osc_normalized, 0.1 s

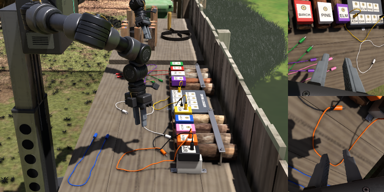R 491 -389 1014, 10 -13 -99, 74 -65 17, 27. L 475 402 1146, 34 -41 -85, -32 -90 30, 27. Base. Camera 589 -1634 1701, -6 91 -42, 100 7 0

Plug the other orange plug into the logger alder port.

[0.024, 0.028, -0.002, -0.052, 0.020, 0.170, 0.51, 0.000, 0.000, 0.000, 0.000, 0.000, 0.000, 0.50, 0.000, 0.000, 0.000]
